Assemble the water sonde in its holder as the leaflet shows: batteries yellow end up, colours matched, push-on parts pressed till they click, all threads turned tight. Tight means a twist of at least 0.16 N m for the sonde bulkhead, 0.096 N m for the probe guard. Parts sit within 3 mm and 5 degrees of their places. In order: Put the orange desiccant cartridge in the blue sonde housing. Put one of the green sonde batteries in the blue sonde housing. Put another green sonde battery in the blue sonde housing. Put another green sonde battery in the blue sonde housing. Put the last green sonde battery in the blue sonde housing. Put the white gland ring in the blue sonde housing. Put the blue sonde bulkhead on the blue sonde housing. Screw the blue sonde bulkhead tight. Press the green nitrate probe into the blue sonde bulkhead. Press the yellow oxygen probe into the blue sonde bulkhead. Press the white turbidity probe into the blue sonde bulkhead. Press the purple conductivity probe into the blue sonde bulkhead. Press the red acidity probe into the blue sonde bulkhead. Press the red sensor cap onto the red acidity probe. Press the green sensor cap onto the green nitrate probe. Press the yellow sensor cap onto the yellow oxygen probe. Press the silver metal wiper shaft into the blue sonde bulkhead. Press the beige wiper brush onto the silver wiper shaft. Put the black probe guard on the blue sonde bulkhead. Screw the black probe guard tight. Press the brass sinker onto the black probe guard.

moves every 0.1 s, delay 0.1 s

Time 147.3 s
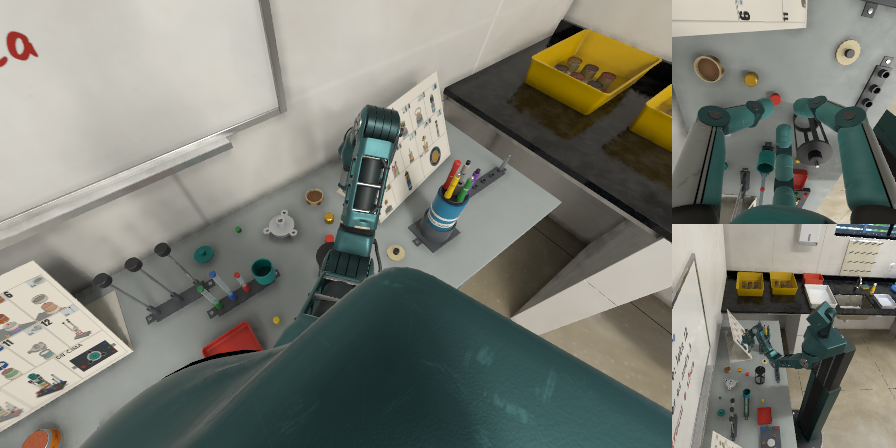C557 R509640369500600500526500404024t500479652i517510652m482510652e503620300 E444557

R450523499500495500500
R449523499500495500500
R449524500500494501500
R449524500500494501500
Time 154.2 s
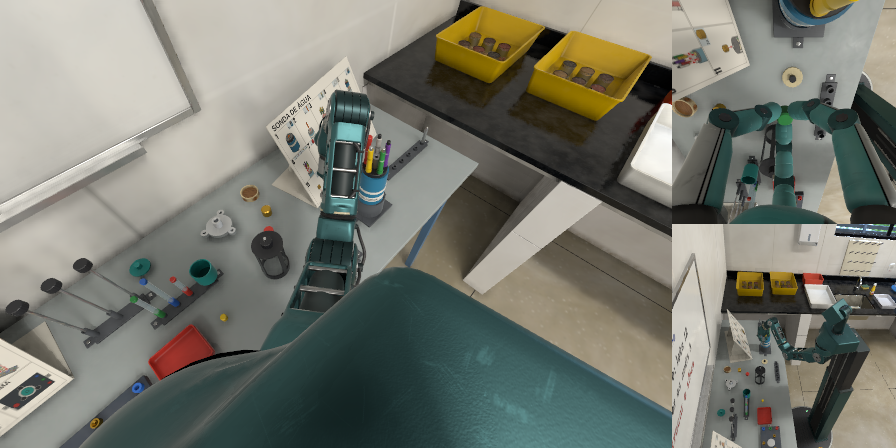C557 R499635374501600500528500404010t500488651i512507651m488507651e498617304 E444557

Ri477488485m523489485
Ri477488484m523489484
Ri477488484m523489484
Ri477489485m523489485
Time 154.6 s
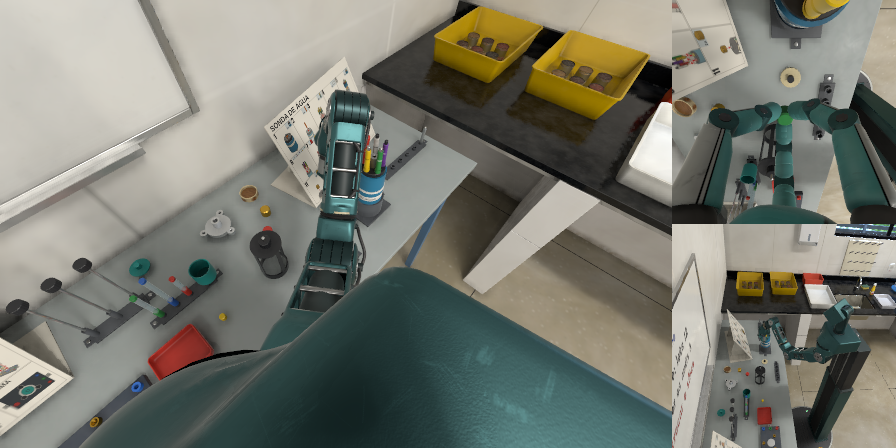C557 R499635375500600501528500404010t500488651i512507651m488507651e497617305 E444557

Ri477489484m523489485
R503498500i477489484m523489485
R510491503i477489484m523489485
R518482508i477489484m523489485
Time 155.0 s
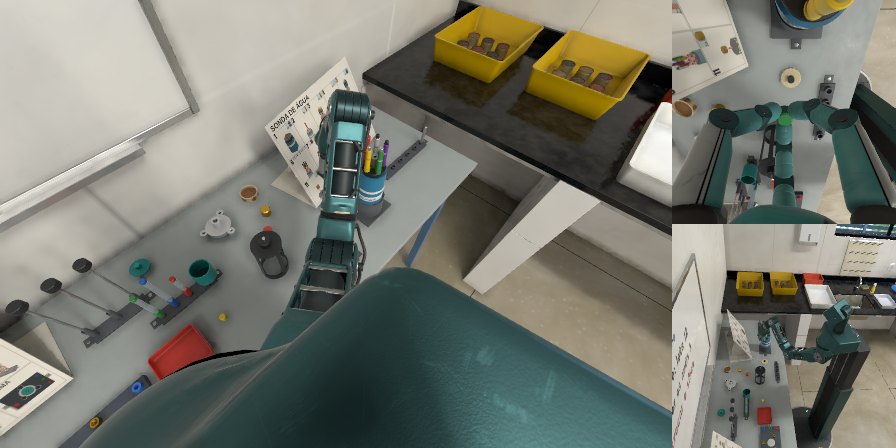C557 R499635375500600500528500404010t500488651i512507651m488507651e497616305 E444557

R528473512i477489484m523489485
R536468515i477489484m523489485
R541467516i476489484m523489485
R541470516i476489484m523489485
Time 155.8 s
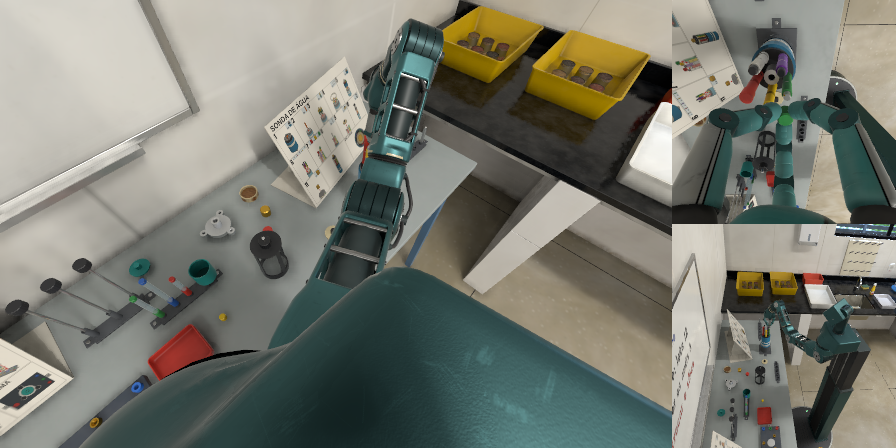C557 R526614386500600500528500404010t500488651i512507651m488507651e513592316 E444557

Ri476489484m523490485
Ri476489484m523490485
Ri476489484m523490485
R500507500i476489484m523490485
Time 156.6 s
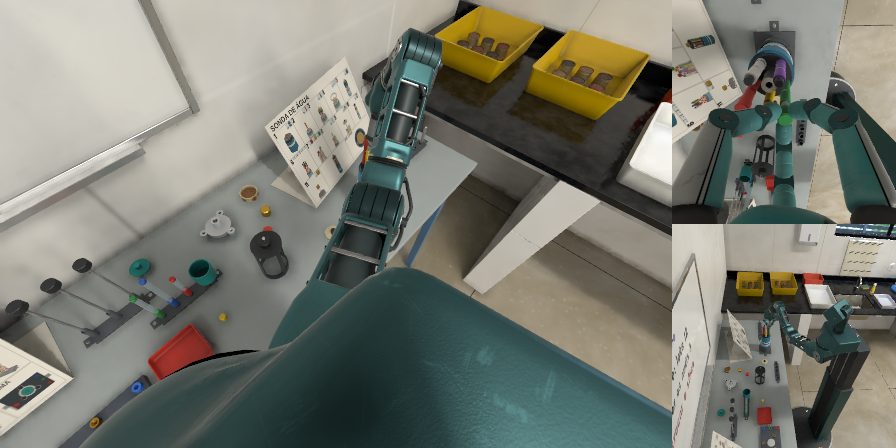C557 R527619386501600499528499404010t500488651i512507651m488507651e513593315 E444557

R500510500i476489484m523490485
R500507499t500515492i476489484m523490485
Ri476489484m523490485
Ri476489485m523490486
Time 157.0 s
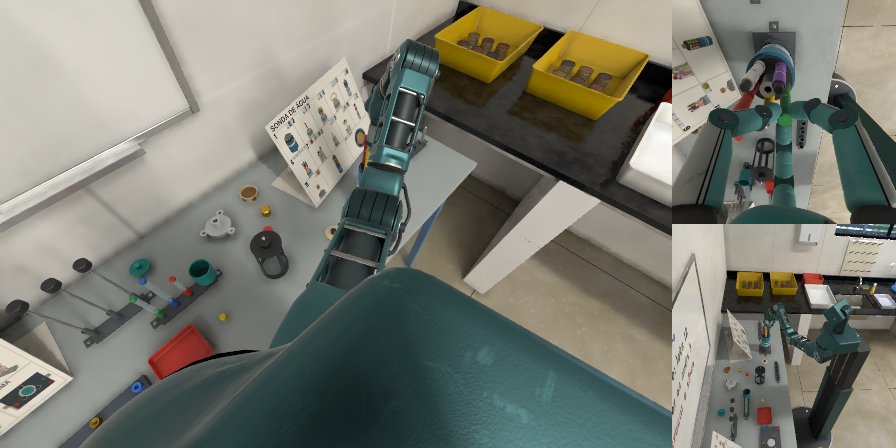C557 R527622386501600499528499404010t500488651i512507651m488507651e513596315 E444557

Ri476489485m523490486
R500502500i476489485m523491486
R500505500i476489484m523491485
R499508500i476489484m523491485
R499508499i476489485m523491486
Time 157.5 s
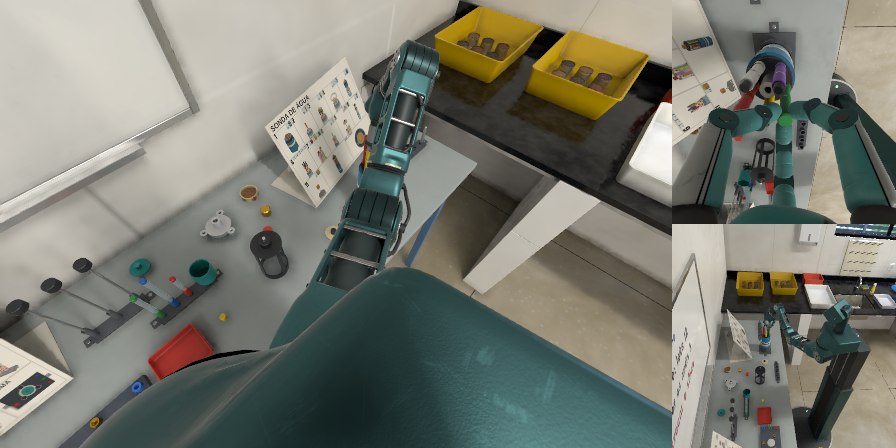C557 R527623386501600500528499404009t500488651i512507651m488507651e513596315 E444557

Ri476489485m523491487
R501503500i476489485m523491487
R501499499i476490485m523491487
R501498499i476490485m523491486
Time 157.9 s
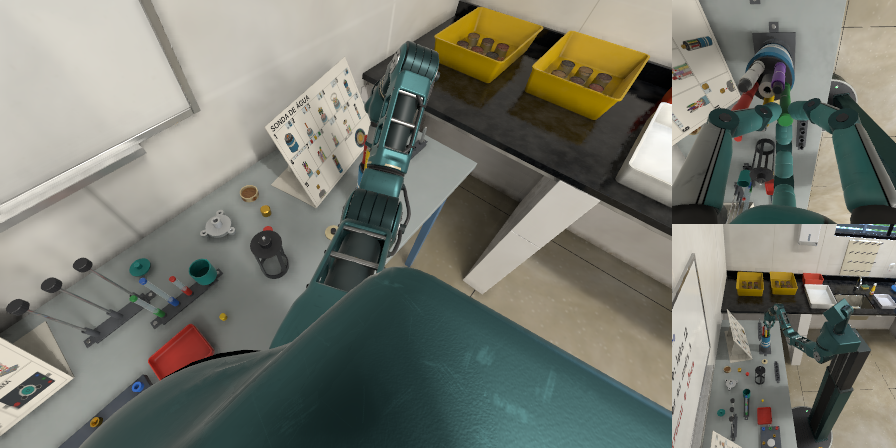C557 R527623386501600500528499404010t500488651i512507651m488507651e513596314 E444557

R500498500i476489484m524491485
R500498500i476489484m524491485
Ri476489484m524491485
Ri476489484m524491485
R500498500i476490484m524491485
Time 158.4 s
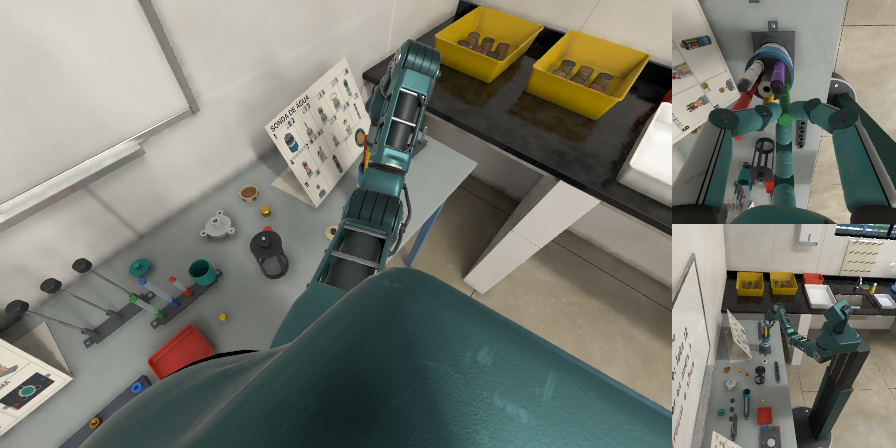C557 R527622386501600499528499404010t500488651i512507651m488507651e513596314 E444557

Rt500511494i481492489m518493489
R500498499500498499500t500504498i493497497m507498497
Rt500499500i501500500m499500500
R500498500500497500500t500499500
R500498500t500498500i501501500m499501500
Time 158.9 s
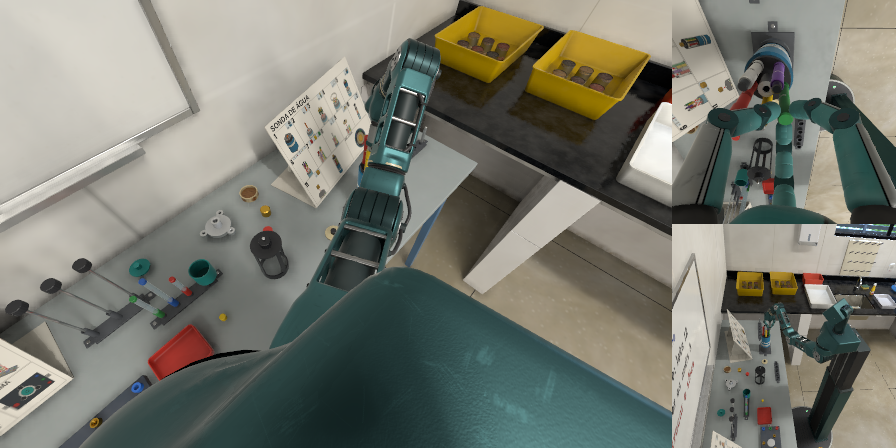C557 R527622386502600499529499404013t500486652i514508652m486508652e513596314 E444557

R499491499500498500500i501501499m499501499
R496484497t500497499i503501499m498501499
R485491488500498501500t500497500
R473505478500497501500t500496501i502501501m498501501
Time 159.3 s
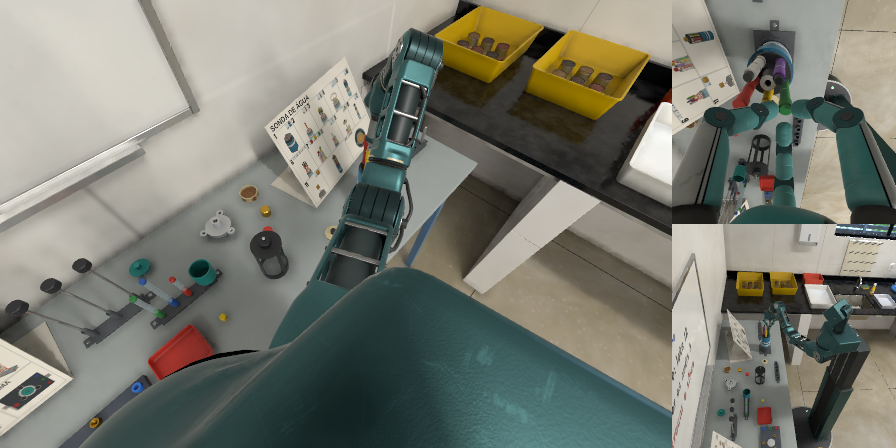C557 R526618385502600499532499405017t500484651i515509651m485509651e513594315 E444557

R464515470500495500500t500497501m498501501
R460517467500495500500t500497501i501501501
R459519465500494501500
R459519464500494501500
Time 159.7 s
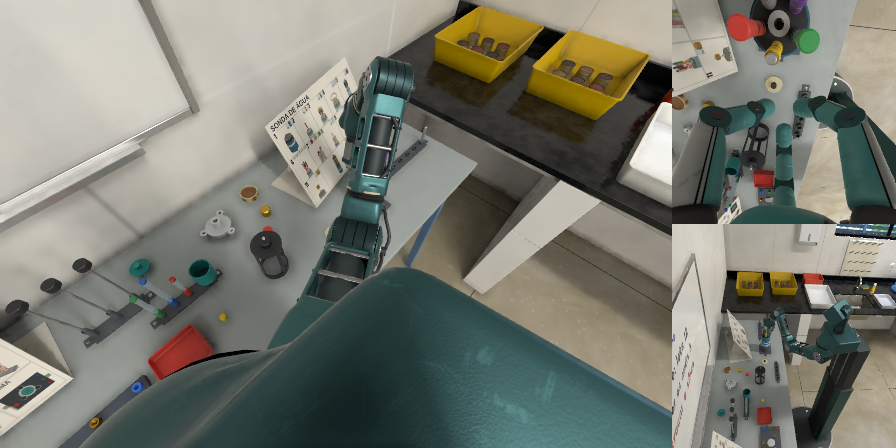C557 R511623373501600501539500408023t500480652i517510652m483510652e506608309 E444557

R459519463499494501500
R459519462499494501500
R460519462499493501500
R460519462499493500500
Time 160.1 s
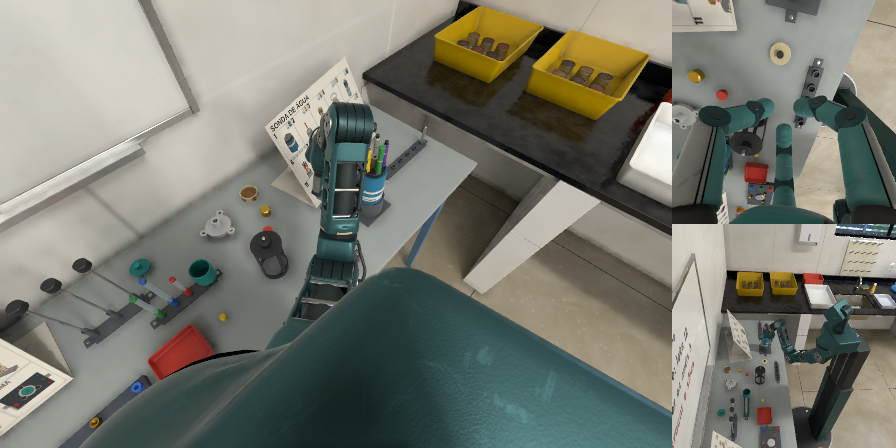C557 R493631357500600501547501412024t500480653i518510652m483510652e497622299 E444557

R460519463499493500500
R461519462499493500500
R462519462499493501500
R462519462499492501500
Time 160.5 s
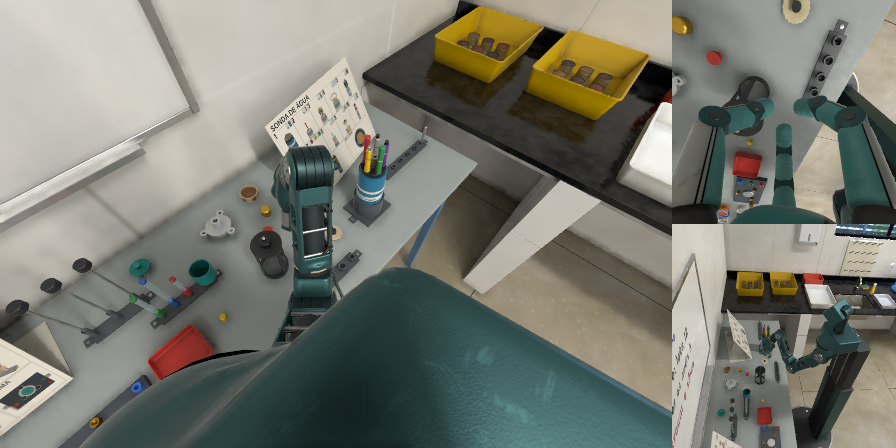C557 R477639341501600501556501417024t500480653i518510652m483510652e488633287 E444557

R461519463499492500500
R461520464499492500500
R462522465499492501500
R462524465500491501500
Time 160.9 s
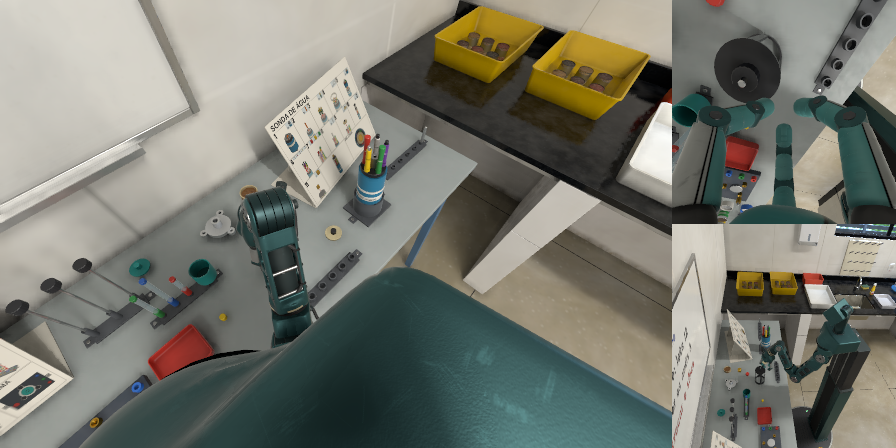C557 R460648325500600501565500424024t500480653i518510652m483510652e482640273 E444557

R462526467500491500500
R463528469500491500500
R462532471499491501500
R462534475500490501500
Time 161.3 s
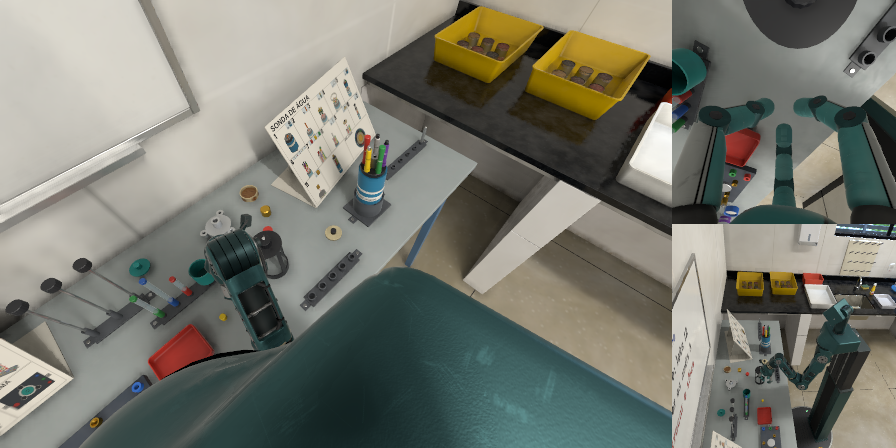C557 R444659312501600501575500434024t500480653i518510652m483510652e480645257 E444557

R464537479500490501500
R466538482500491501500
R470535487500493501500
R477528492500495501500
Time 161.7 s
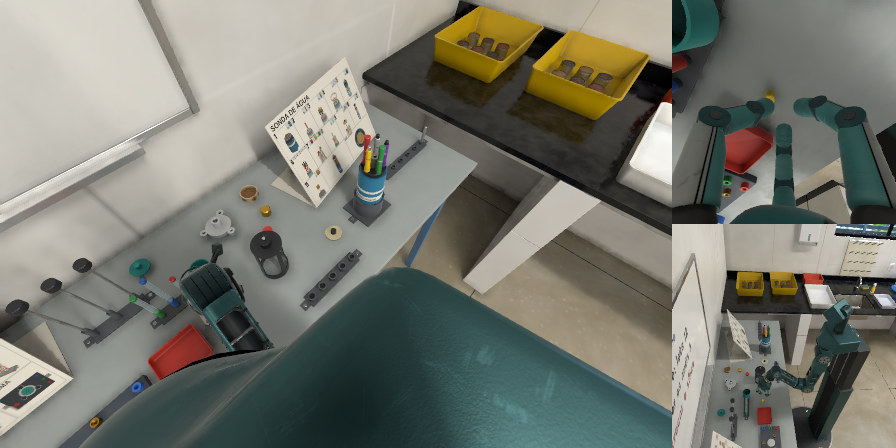C557 R429675303501600500583500445024t500479653i518510652m483510652e481646248 E444557

R487517497
hold
hold
hold
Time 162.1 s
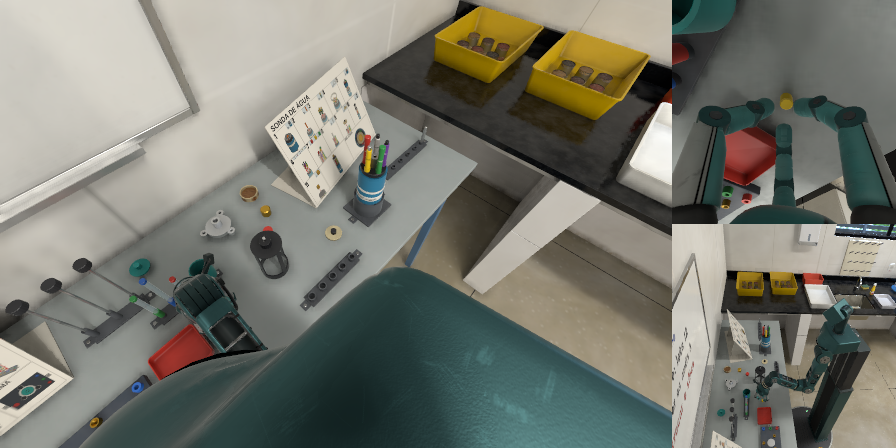C557 R424681301500600500585500447024t500479653i518510652m483510652e482646247 E444557

hold
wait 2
R501499501
hold
R500500500
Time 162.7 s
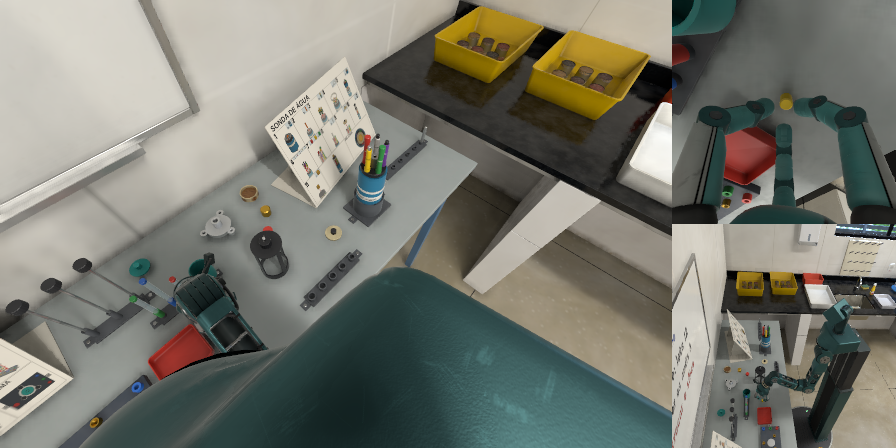C557 R425681301500600500585500447024t500479653i518510652m483510652e482646247 E444557

hold
R500502500
R501508499
R502515499
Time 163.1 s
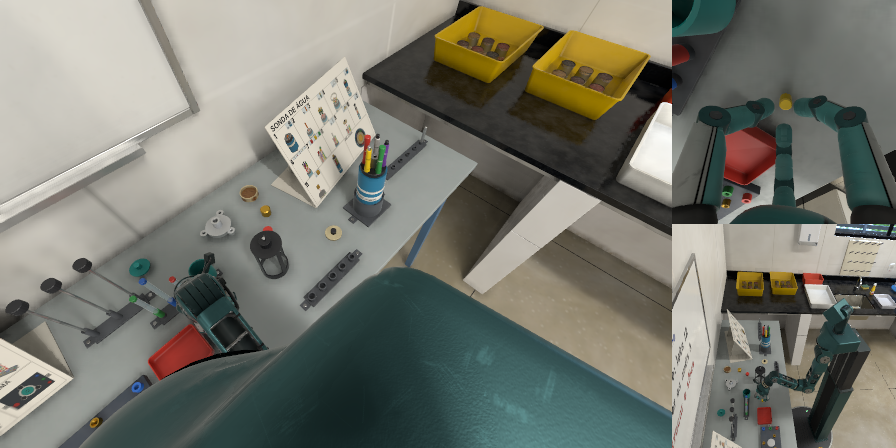C557 R424681302500600500585501447024t500479653i518510652m483510652e482646247 E444557

R501518499
R500517500
R500510500
hold
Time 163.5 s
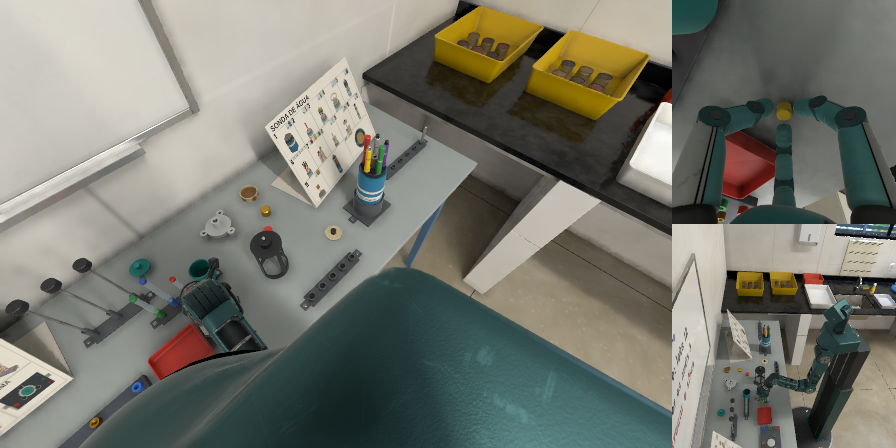C557 R425688301500600500585500447024t500479653i518510652m483510652e483646245 E444557

hold
hold
R500500500500499499500t500505500i496498500m504498500
R500500500500497499500
R499500500500497500500t500505500i496498500
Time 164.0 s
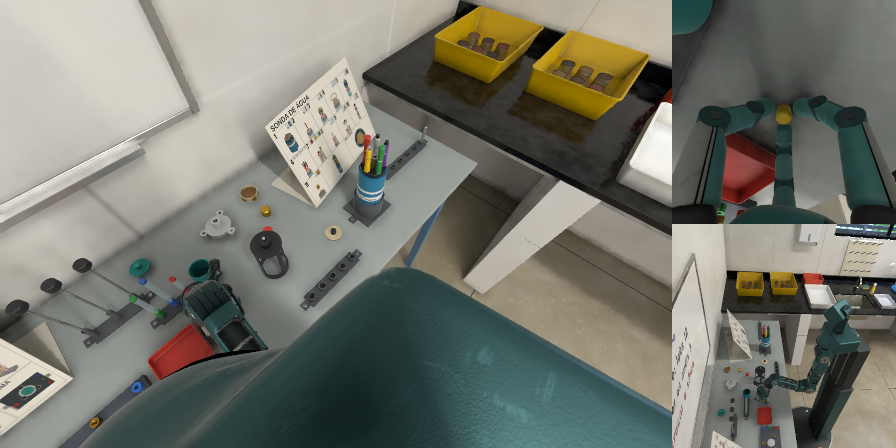C557 R425688301500600500585500447022t500480653i517510652m483510652e483646245 E444557

R500500500500497500500t500505500i496498500m504498500
R500500500500497500500t500505500i496498500m504498500
R500497500t500501499i499499499m501500499
R501487500499499500500t500507495i490494494m509495494
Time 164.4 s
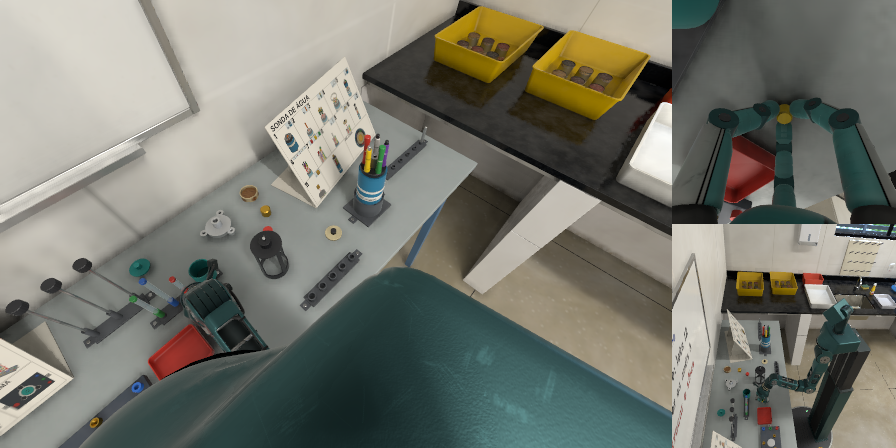C557 R425688301500600500587500452014t500486653i514508653m487508653e483646245 E444557

R503473501t500515491i481489487m518490488
R510460504500501500500t500519489i476486483m523487484
R518454508500503500500i477487484m522487485
R526455513500505500500t500517491i478487485
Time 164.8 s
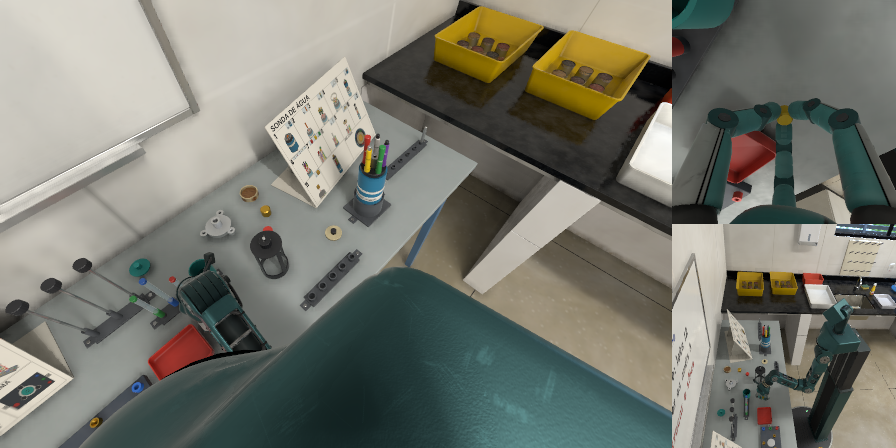C557 R427678302500600500588500452010t500488651i512507651m488507651e482646247 E444557

R532459517500506500500
R537465522499506499500
R539470526499506499500
R541474530500505499500
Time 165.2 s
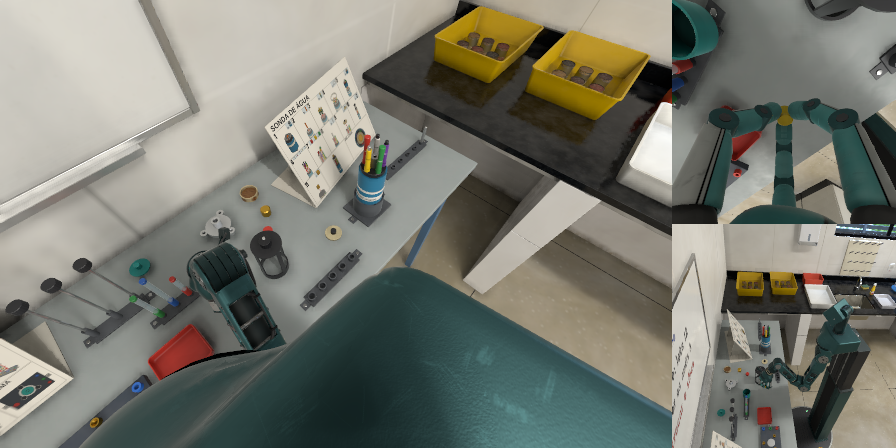C557 R439661309499600500584501445010t500488651i512507651m488507651e480645255 E444557

R541478532500505499500
R541481534500504499500
R539484536500503499500
R538485538500503499500
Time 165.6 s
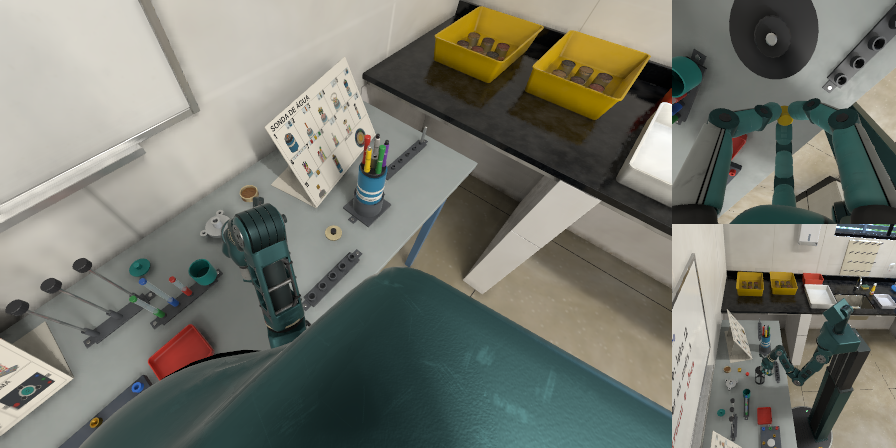C557 R457651322500600500580500439010t500488651i512507651m488507651e481642268 E444557

R537486539
R537487540
R536487541500499500500
R535486541500498500500
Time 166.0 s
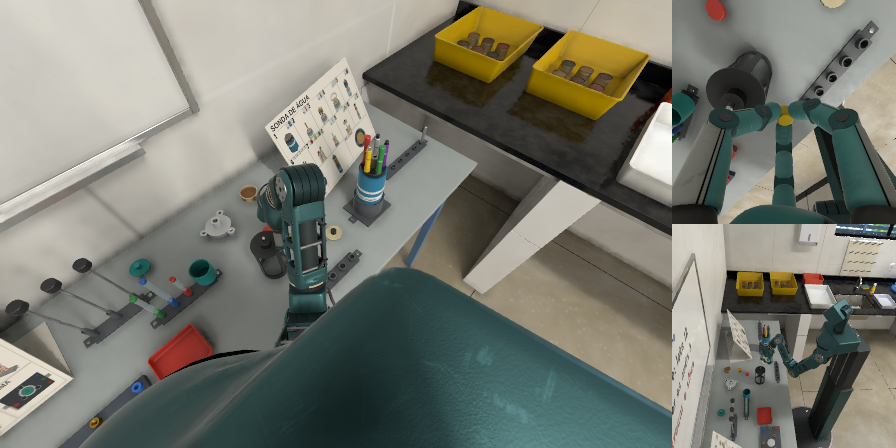C557 R473645338500600500578500437010t500488651i512507651m488507651e487635282 E444557

R534485541501497500500
R534484541501496500500
R534482541501495500500t500516491i477488485m523488485
R534480540501495499500i477488485m523488485
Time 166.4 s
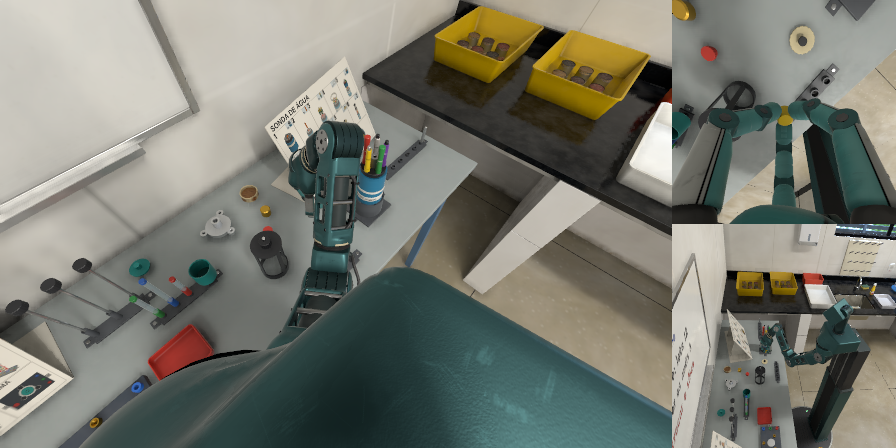C557 R488639356500600499581500441010t500488651i512507651m488507651e496625297 E444557

R534478538501494499500i477488485m523488485
R534475536501493500500i477488485m523488485
R535473534501492500500i477488485m523488485
R535472532500492500500i477489485m523488485
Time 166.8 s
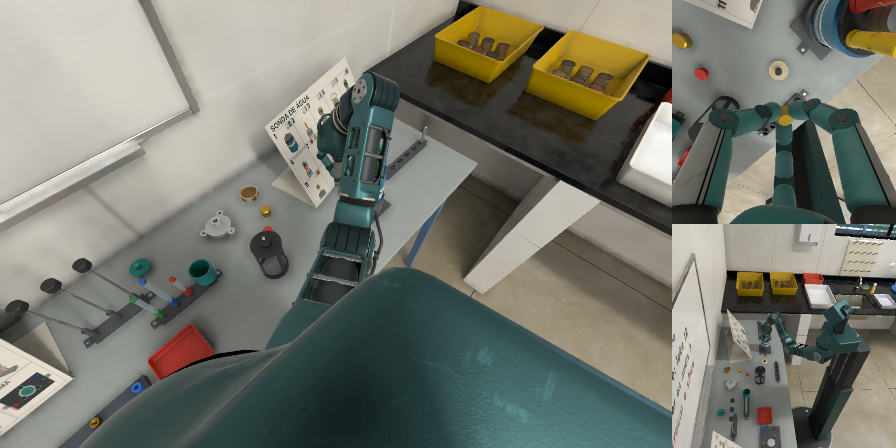C557 R502629372500600500586500448010t500488651i512507651m488507651e505608310 E444557

R534471529500492500500i477489485m523488485
R530474524501493500500i477489485m523488485
R524479517501495499500i477489485m523488485
R513488508501497499500i477489485m523488485
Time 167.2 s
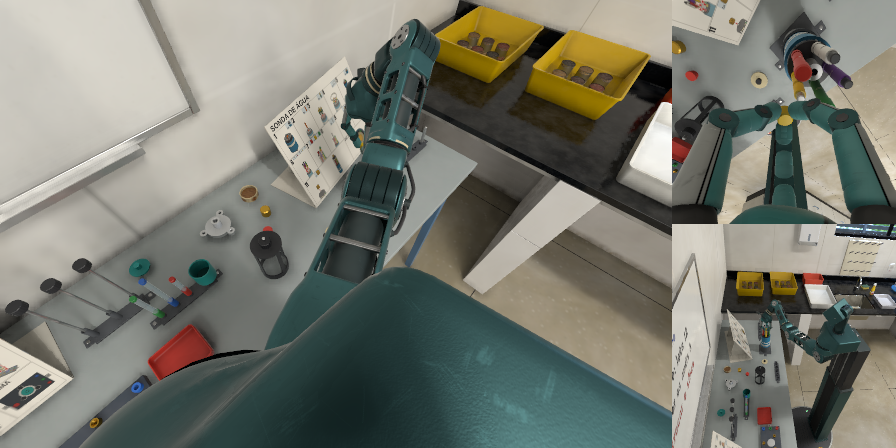C557 R516618385500600499591500459010t500488651i512507651m488507651e514583319 E444557

R504496503i477489485m523488485
Ri477489485m523488485
Ri477489485m523488485
Ri477489485m523488485
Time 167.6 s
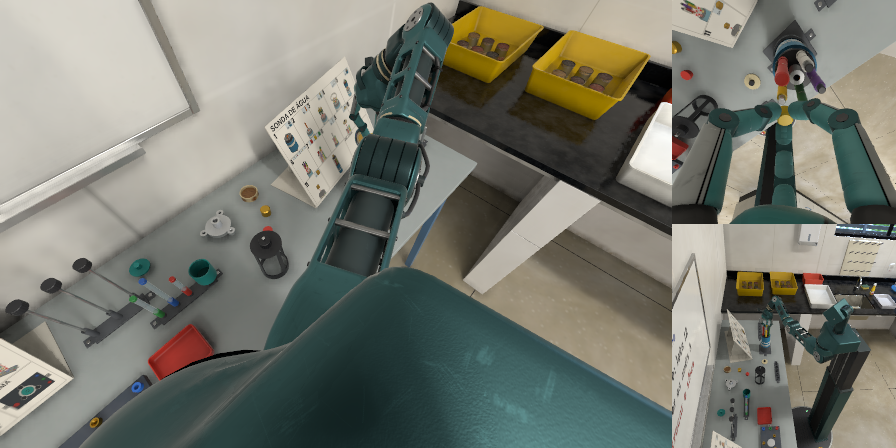C557 R520615387500600500592500461010t500488651i512507651m488507651e516574320 E444557

Ri476489485m523488485
R498503499500500499500i476489485m523488485
R496508500500500497500i476489485m523488485
R496512501500500497500i476489485m523488485
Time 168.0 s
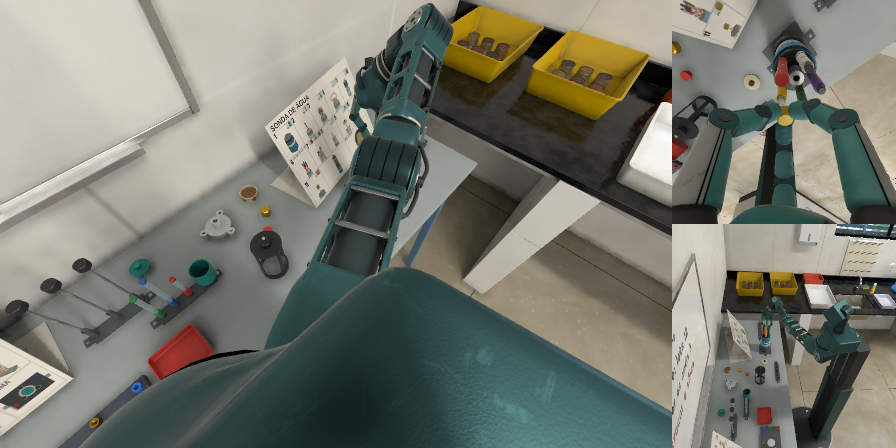C557 R520615387501600500592499461010t500488651i512507651m488507651e515575320 E444557

R498513501i476489485m523488485
R500512500i476489485m523488485
R501511499i476489485m523488485
R500509499i476489485m523488485
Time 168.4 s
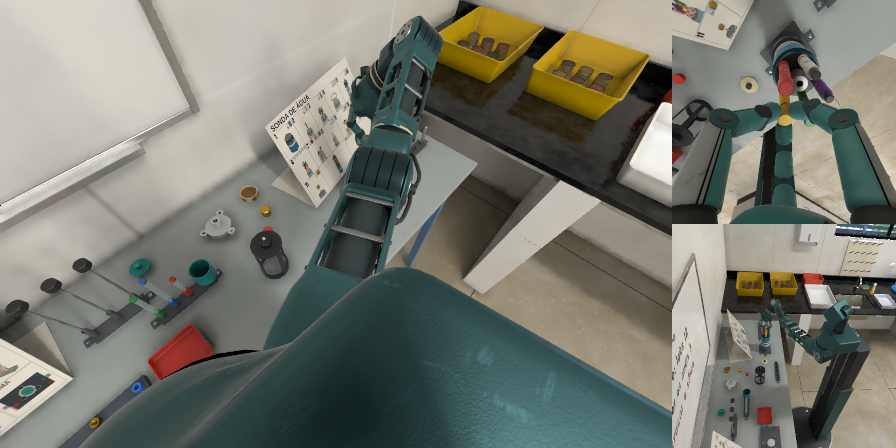C557 R519620387504600500592497461010t500488651i512507651m488507651e514579320 E444557

Ri476490485m523488485
Ri477490485m524488485
Ri476490485m524488485
Ri476490485m524489485
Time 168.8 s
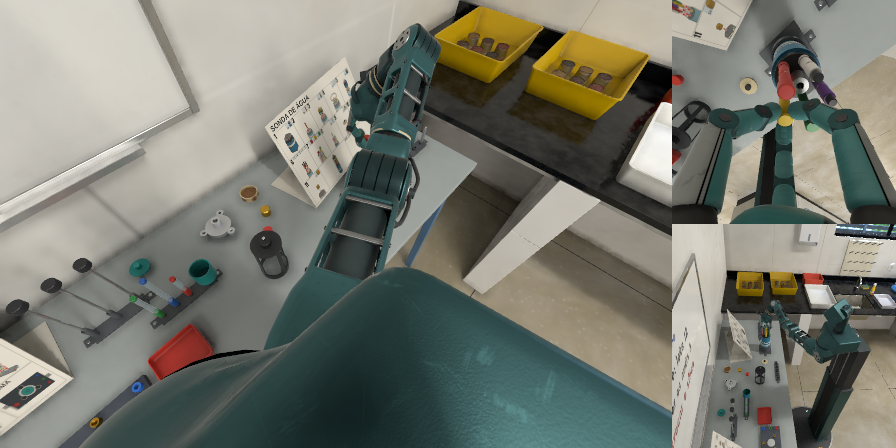C557 R519622387504600500592497461010t500488651i512507651m488507651e514581320 E444557

R500503500i476490485m524489485
R500507500i476490485m524489485
R500509500i476490485m524489485
R500509500t500515492i476490485m524489485
